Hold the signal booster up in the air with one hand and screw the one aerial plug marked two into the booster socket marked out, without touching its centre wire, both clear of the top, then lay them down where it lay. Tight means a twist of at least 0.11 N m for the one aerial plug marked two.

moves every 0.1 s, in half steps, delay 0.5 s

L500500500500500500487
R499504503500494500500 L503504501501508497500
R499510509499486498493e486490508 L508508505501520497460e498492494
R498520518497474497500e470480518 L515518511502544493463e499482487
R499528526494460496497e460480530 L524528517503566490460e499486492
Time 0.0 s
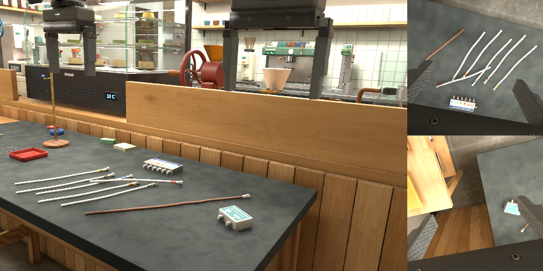C513 R524507358500600500415500552110e530436297 L430507422500600500415500552110e372436399

R499536532493448494500e464494541 L529538521506586487473e495504504
R499540537495442493500e468506546 L535542525509592484486e496516512
R500544539495440491500 L538544526511596483500
R500542539493438492500 L539542524513598482500e494534524
R500542539493438494500 L539542524517598483500
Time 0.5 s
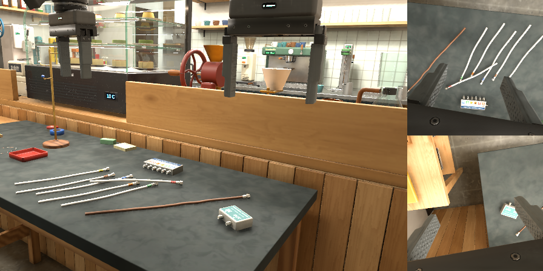C513 R524510360501600499409502542100e528434298 L432510423503600500427502568066e372435398

R500542539493440494500 L537542524521596481500
R500542539495440493500e482530541 L538544526523594483500e496538523
R498542539495438491500e480532542 L540544526528594483500e497542525
R500542540495440491500e483534541 L540542526530592482500e497548525
R500542540493440492500e483536539 L540542526532592483500e497542520
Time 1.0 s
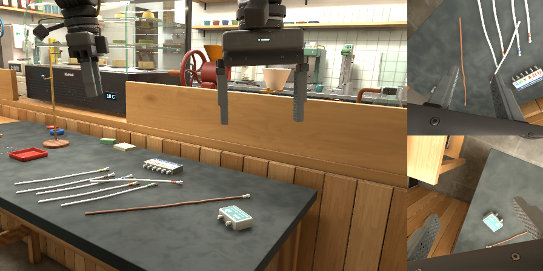C513 R524520369509599495401508493100e519435310 L441520429517599501497500600045e372439401

R500542539493440494500e488540535 L538544526537590484500e498546522
R498542539493440494500e489538532 L538544526540590482500e501544519
R500542540495440493500e490540530 L540544526543588484500e499548520
R499542541495438493500e488540530 L540544527547588484500e504546516
R499542541493438492500e489542528 L540544527550586485500e504554516
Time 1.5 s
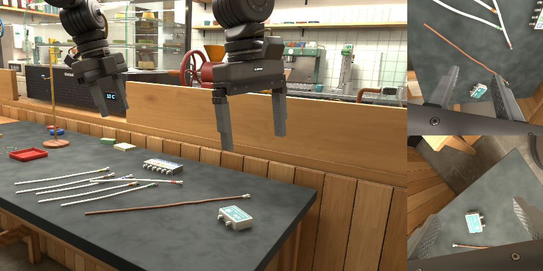C513 R524532380518598496421512440100e513444322 L451531436533594502572473564045e372450407

R499542541493440492500e491544527 L539542528553582486500e506552515
R497542542495440493500e494548524 L540544527555580487500e506556517
R499542541495440493500e494544519 L540546527560578488500e509556514
R499542541495438493500e493544520 L540546527562578489500e512556510
R499542541493438492500e493548520 L540544527565574490500e515554505
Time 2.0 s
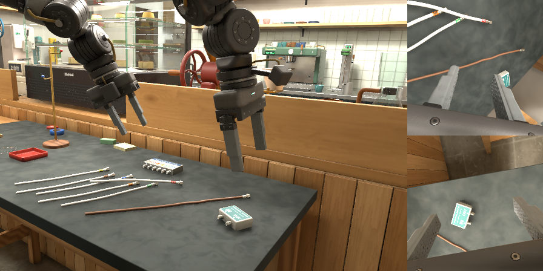C513 R523542390523597501462510408100e510454330 L461542442548588505587453486045e373462412

R497542542493440494500e494552519 L539544530567572491500e516560502
R497544542495440493500e494552517 L541546529572570492500e519562504
R498544539495448493500e489548517 L541548529566560494500e526560496
R498546535496458495500e485548516 L540550526556548496496e531564497
R498544533499474496500e477552519 L539552524540532498500e540568491
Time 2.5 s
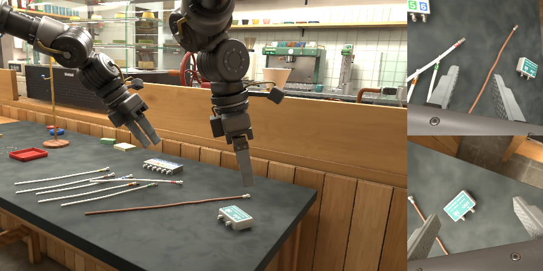C513 R523552400526596509513506401100e508465336 L471553449561579510550472418045e376475414

R498546529499486498500e477556517 L535554523521518498500
R498538522e477550517 L531546518508506499500
R499528513 L520534514
R500514506 L511518506
R499506503 L503508501500500500500
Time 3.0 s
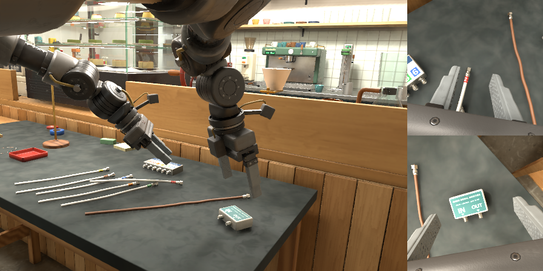C513 R523562409526596515549500413100e505475339 L480564455570570516508515401041e381487414

hold
hold
hold
R502504499 L503502501500500500496
R500508500500500500495 L504504500500500500490
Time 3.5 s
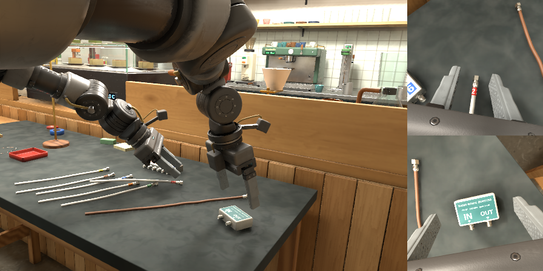C513 R522570413526595515552500414100e499486343 L485573459571568517503521402041e390499410

R500518500 L509510501500498500500
R498524501502500499491 L510516503499498498493
R500530500 L510518503
R499530498500500500497 L511520500502498499500
R500530500500500500500 L508518499502498499500
R500528500500500500497 L504518500500498500497
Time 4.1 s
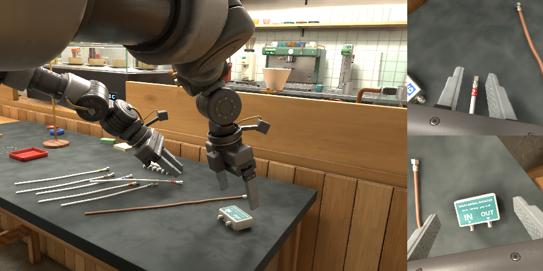C513 R522571413526595515552500414098e499487343 L486574459571568516503521402031e391500409

R498528501 L501516502
R498524501 L502518499
R498518501 L500514500
R500512500 L500508500
R500506500 L500504500
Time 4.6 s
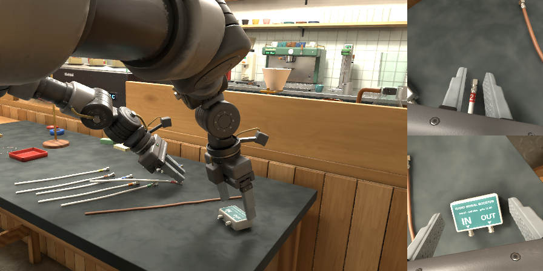C513 R522577413526595516552500414088e498491344 L488578459571568518504521402024e394504407

hold
L500500500
hold
hold
R500498500500500500460 L500500500500500500479
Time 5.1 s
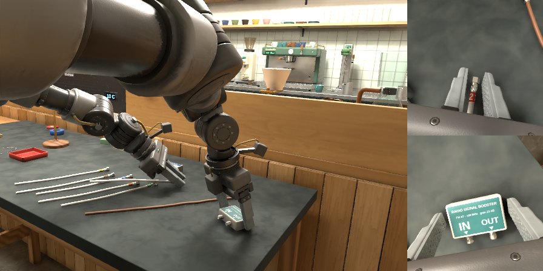C513 R522583413526595516552500414085e496496344 L488581460571568518505520402021e396508406

R500498500500500500460
R500498500500500500460
R499500498500500500460
R499500498500500500490
R499500498500500500490
R502500499500500500490
hold
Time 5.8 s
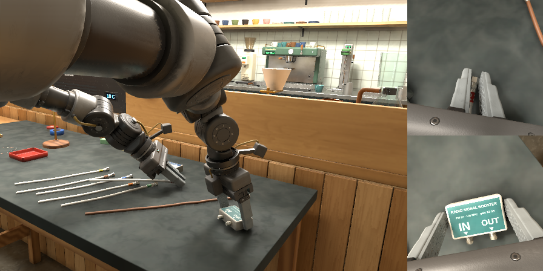C513 R522583413526595516552500414070e496496344 L488582460571568518505520402012e396508406

hold
hold
hold
hold
R497492499 L499488498
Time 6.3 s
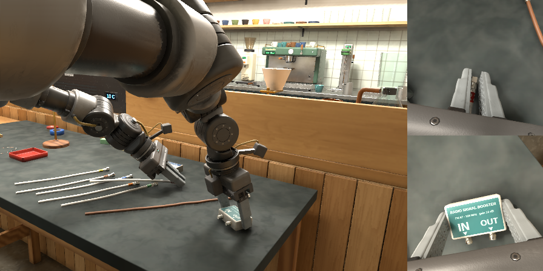C513 R522583413526595516552500414069e497496344 L488582460571568518505520402012e396508406

R497484499 L499474498
R499468496 L497452499
R498456494 L497438497
R495448493 L498426494
R495444491 L498422494
R494444490502502499500 L497418486495504498500
R494446485502506499500 L493418477489506498500
R492452479504510500500 L491416459480510497500
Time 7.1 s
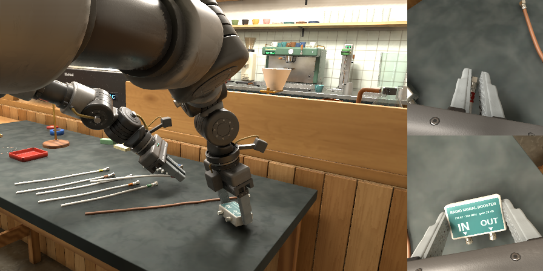C513 R522578412526595516552500414069e499491343 L488574459571568518505521402012e393501409

R487456473507514502500 L490414446473512495500
R487458466511518500500 L488416440469514492500
R486462464511520500500 L489422442469514492500
R489470472509516501500 L491438454474512495500
R493482481504512500500 L495460470482508498500
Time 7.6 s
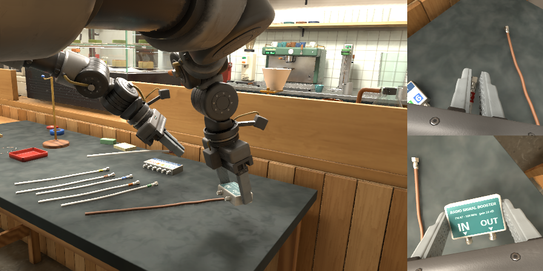C513 R520565410527595517549501413069e505480340 L487555455573568511502514401012e386486412

R496490491 L498480484491504499500
hold
hold
hold
hold
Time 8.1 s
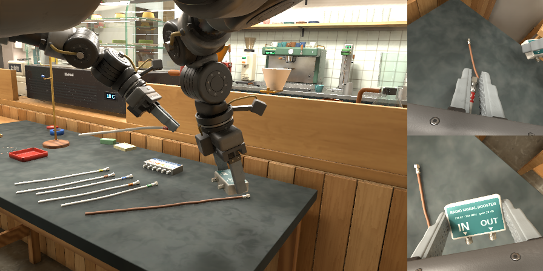C513 R517557402529593520537509407069e514473334 L484538443576564490493493401012e379478414

hold
hold
R498494494503502501500 L495496487489504500500
R495488487504508500500 L491490471475506503500
R491476476508514499500e515476484 L484482448453510507500
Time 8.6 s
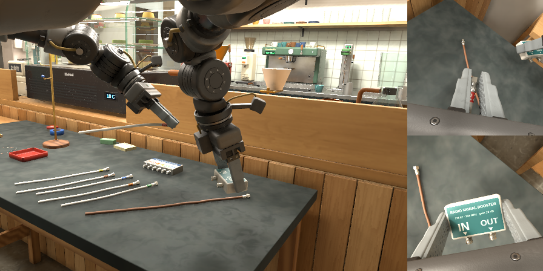C513 R517556402530593520536508407069e514473334 L484537442576564488492491401012e378478414

R485468467511518500500e514460480 L480476426437514509500
R485460461513522499500e510446477 L475472413423518512500
R484458459511524502500e508444476 L474470409420518514500
R484458457511524502500e500442478 L477470410418518516500
R484458457513524499500e496442478 L477472412417518519500
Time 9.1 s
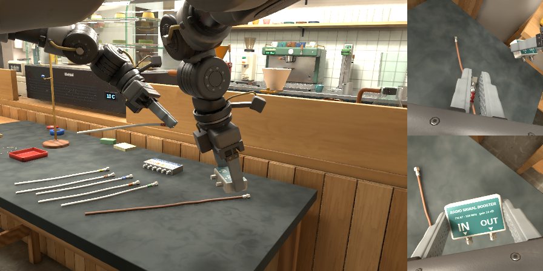C513 R516555400530593521531511406069e516471332 L483535438574563476489477403012e378478414

R482456458513524499500e490440480 L479470412417518523500
R484458457513524499500e486442480 L481472415419516524500
R482458458513526501500e488446479 L481472415420516526500
R481458456513526499500e484448480 L481476422420516526500
R482456458511524502500e480444480 L484476425419514529500
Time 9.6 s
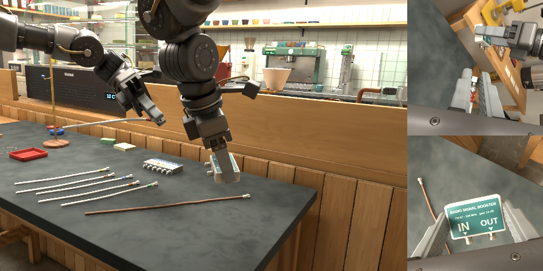C513 R512545390535590525513522403069e518457326 L477529417561540431485421441012e382487413

R484458457511524500500e477446479 L487478428420514533500
R484458457513524499500e474448478 L488478430423514534500
R484458457513524499500e468446478 L491478433424512536500
R484458457513524501500e467446476 L493480436424512536500
R482458458513524501500e465446475 L492482441424510537500e478680410
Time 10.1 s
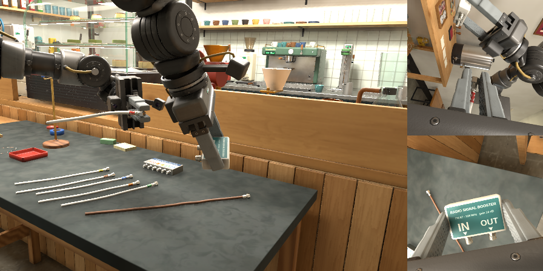C513 R508534380540587528492533406069e514443321 L473522397547497412502400505012e384503412

R481458456513524499500e460446473 L496486446427510539500e484684380
R484458457513524499500e460450473 L500486451426506541500e490674352
R484458457511524500500 L505488457426506541500e503652334
R483460461511524502500 L508490465426504541500
R480470471509520501500e468470482 L515494473427502543500
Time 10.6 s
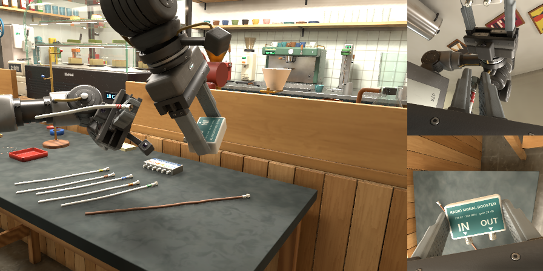C513 R504524369546584529474544414069e507430315 L471517381545456423534428561012e380538400

R479478484506514500500e460472490 L518496480427500543500
R474488499e457478499 L520498484432500541500
R473494508e461486504 L520500486441500535500e505528391
R479498512e471494507 L524500484456500525500e501516431
R486500509 L524500484473500514500e501508463
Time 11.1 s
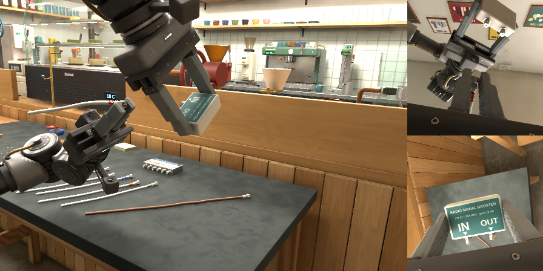C513 R500515360551582528458552426069e499420309 L472515371562436455552491585012e380572363

R494500507 L524500484e503502486
L525500486e504498499
R500500500502500499500 L519500488501500502500e500498506
L512500491e495500508
L504500494e494502507
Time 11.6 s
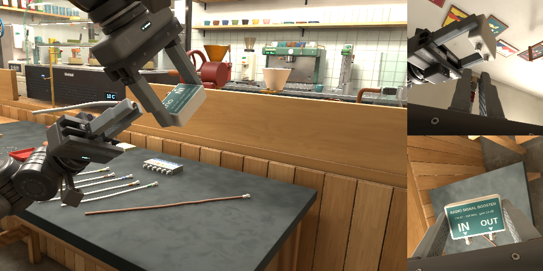C513 R494513361552581527456553427069e491417310 L477515367579441482548541578012e381579339

hold
L500500500
hold
hold
hold
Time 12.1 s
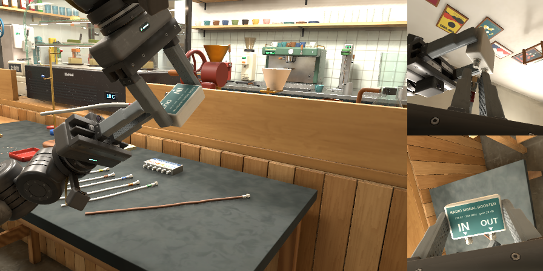C513 R494513361552581528456553428069e491417310 L481515365580442483547542577012e381579340

L500500500
hold
hold
L502498499
L503498497
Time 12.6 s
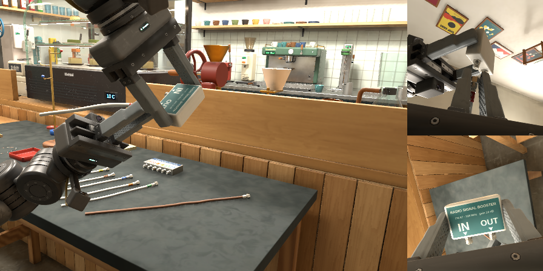C513 R494513361552581528456553428069e491417310 L481515365580442483547542577012e381579340

L507498495500502500500
L508500493
L506498493
L504498494500502500500
hold
hold
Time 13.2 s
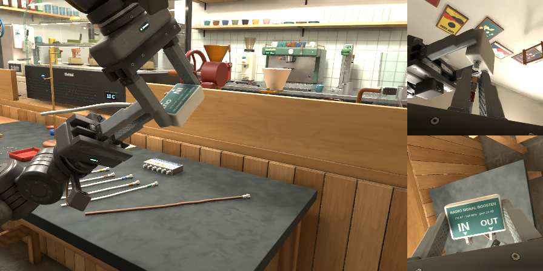C513 R494513361552581528456553428069e491417310 L482514364580442483548542577012e382579340

L500500500
hold
hold
hold
L502500499
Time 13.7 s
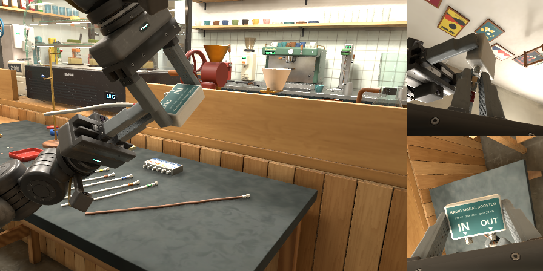C513 R494513361552581528456553428069e491417310 L483514364579442482549542576012e383579340

hold
L504500499e495500508
L504500499e490500512
L506502498e490500512
Le494500507
L505500496
hold
L503500497
L502500499
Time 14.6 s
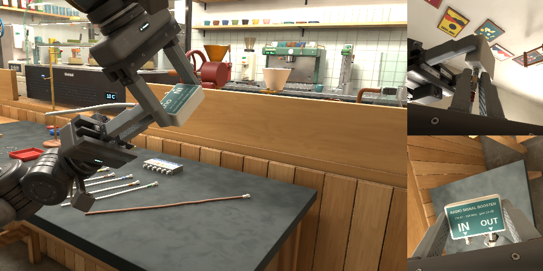C513 R494513361552581528456553428069e491417310 L484514363579442482549542576012e381579342

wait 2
L502500499509498495500
L502500499517498489500
L502500499533500481500
L500500500546500474500
L500500500554500469500
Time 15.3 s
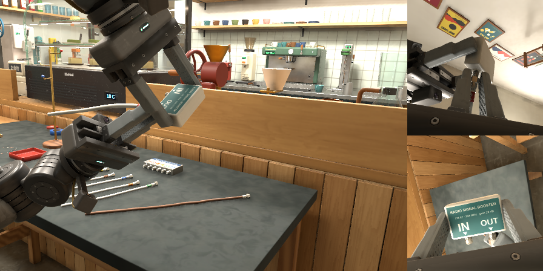C513 R494513361553581527456553428069e491417310 L485515363579442482549542576012e382578342

L501500497557500465500
L501500497561500464500
L501500497561500464500
L501500497560500466500
L501500497559500465500
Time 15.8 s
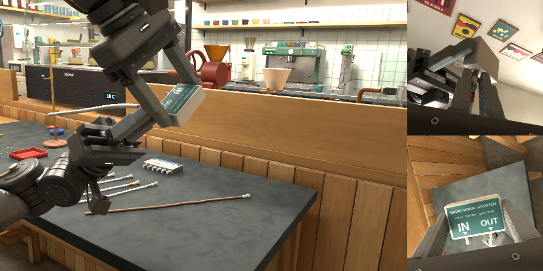C513 R494513361553580527456553428069e490417310 L485515363570436467553515583012e383574356

L501500497559500465500
L501500497561500464500
L501500497562498466500
L499500498561498464500
L499502498561500464500
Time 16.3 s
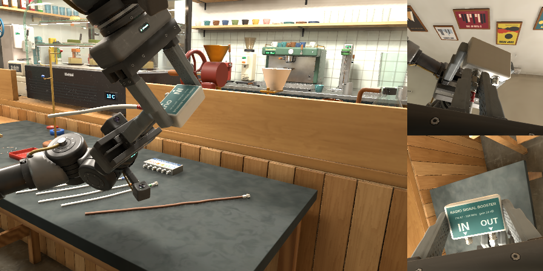C513 R494513361553580527456553428069e490417310 L485515363552440439550463579012e386560378

L501502497561500464500
L502502499561500464500
L502502499559500465500
L499500498559500465500
L499502498559498465500
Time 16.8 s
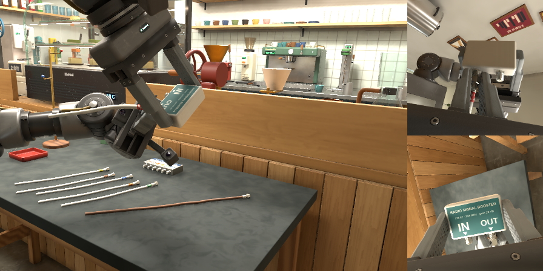C513 R494513361553581527456553428069e490417310 L485515363538464415530418548012e391533399

L499502498561498464500
L499502498559500465500
L500502500559500465500
L502502499559500465500
L502502499559500465500
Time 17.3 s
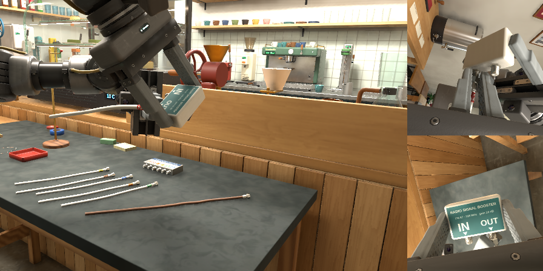C513 R494514361552581527456553428069e490417310 L485515363532499405501400501011e394507407

L500502500560500466500
L500502500559498465500
L500502500559498465500
L500502500559500465500
L498500501559500465500
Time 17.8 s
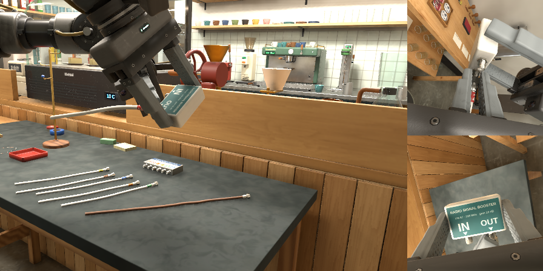C513 R494514361552581528456553428069e491417310 L485515363538535414471416453011e389487411

L498500501557500465500
L496500501552498469500
L497500503540500476500
L497500503528500483500
L499500503514500492500
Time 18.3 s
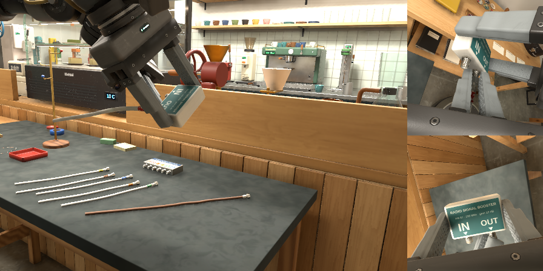C513 R494513361552581528456553428069e491417310 L485515363555560442451467419011e381470412

hold
hold
L498500501
hold
L498500501500500500510
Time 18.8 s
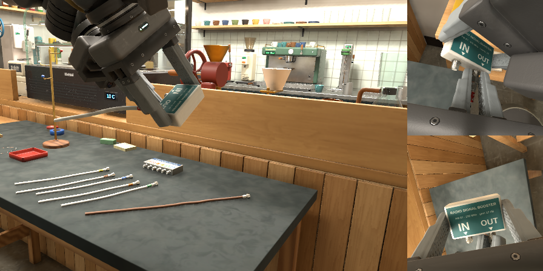C513 R494513362552581528456553428069e491417310 L484515363569563464448508415011e378465411

hold
hold
L498500501499498503500
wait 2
L501500497493500505500
L501500497479500512500
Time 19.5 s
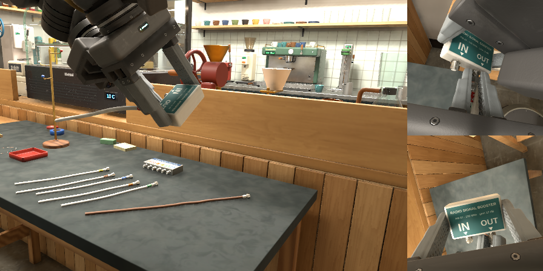C513 R494513362552581528456553428069e491417310 L484515364569563465448510415019e378465411

L503502497458500525500
L502502499434502540500
L501502497415502552500
L499502498404500558500
L499502496401500559500
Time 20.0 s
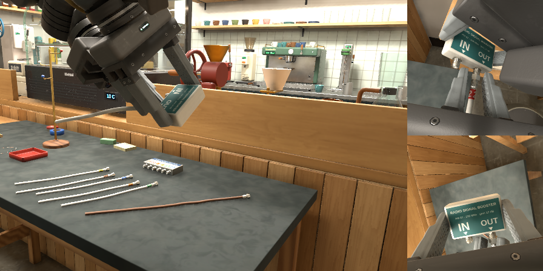C513 R494513361552581527456553428069e491417310 L484515363568564464449506414021e379465411

L497500497399500560500
L496498495399500560500
L496498495399500560500
L497496497399502560500
L499496496399502560500
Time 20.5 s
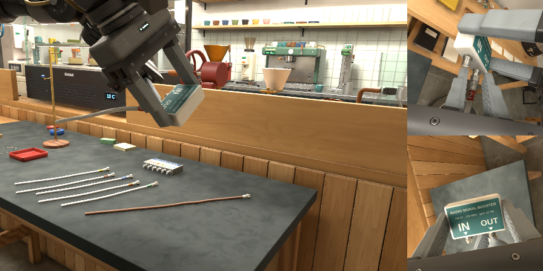C513 R494513361552581527456553428069e491417310 L484515363545550426460437433021e387482412

L499496496397500561500
L499494496399500562500
L499494498401500561500
L500494500399500562500
L501494502399498560500
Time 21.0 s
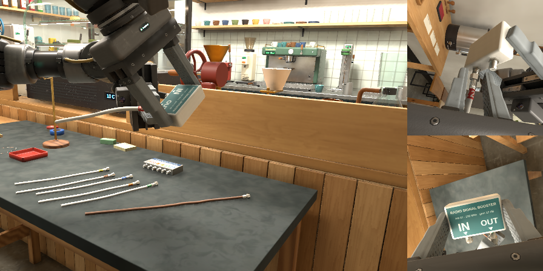C513 R494513361552581527456553428069e491417310 L484515363533494406506401509021e392515406

L502494506399498562500
L501496508398498563500
L501496508399498562500
L501498508401498559500
L501500508406498557500e486532392
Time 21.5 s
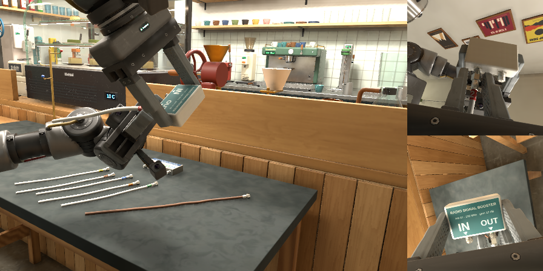C513 R494513362552581527456553428069e491417310 L484514362550444434548454575021e385560379

L500502506417498551500e487518437
L500502504439498536500
L499500503464498522479
L500502500483500511500
hold
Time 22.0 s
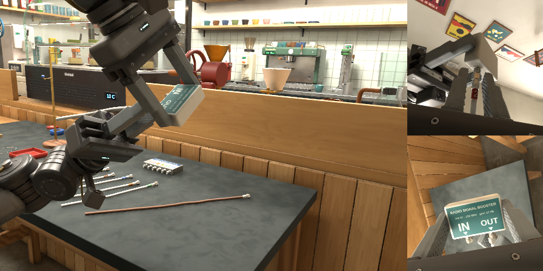C513 R494513361552581527456553428069e491417310 L485513364582445485546549574021e381579340

hold
L500498500509500495500
L499498498521500488500
L499496498544500475500
L499496496566500460500
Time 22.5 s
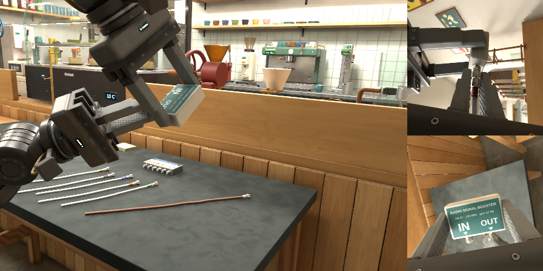C513 R494513361552581528456553428069e491417310 L485514365593464503530582548011e381580336

L498494494585500448500
L497496493594500443500
L497496493599500441500
L496498491601500440500
L496500491601500440500
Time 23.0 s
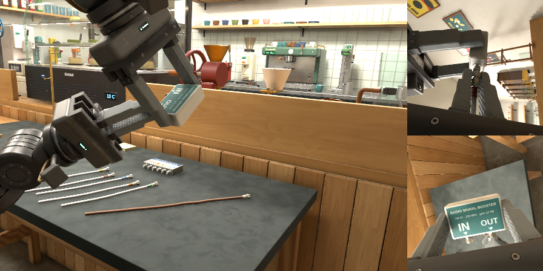C513 R494513361552581528456553428069e491417310 L485513365590456498536572559011e379580338

L496502491599500441500
L498502490601500440500
L499504492601498440500
L500506494601498440500
L500506496601498440500
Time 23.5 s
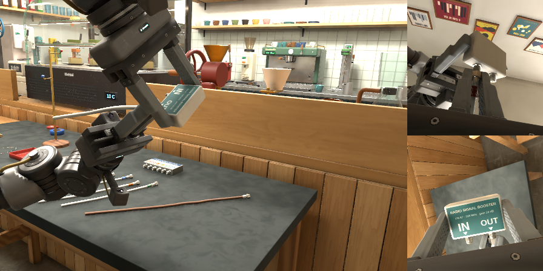C513 R494513361553580527456554428069e490417310 L484513363559438448551479583011e383562377

L499506496605500439500
L501508497603500439500
L502508499603500439500
L503508501599500441500
L503508503599498439500
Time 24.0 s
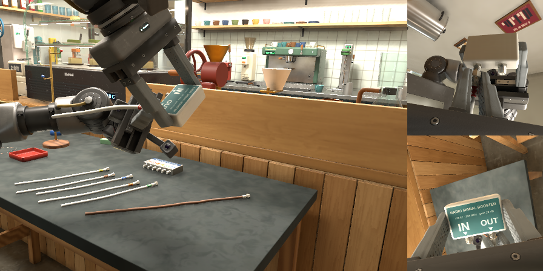C513 R494513361553580528456554428069e490417310 L483514362535476410518407532011e390519405

L503506503601500438500
L504504505599500439500
L504502505594500443500
L504500505580500450500
L501498504557500465500
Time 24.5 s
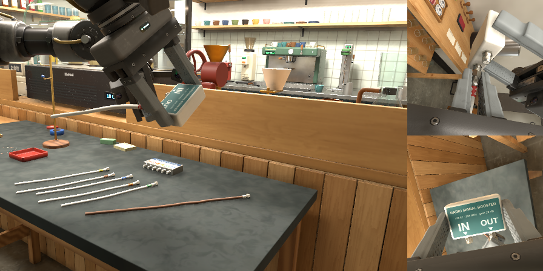C513 R495513361552581528456553428069e491417310 L483516362539537416469419450011e386484412

L501498504535500478500
hold
hold
hold
hold
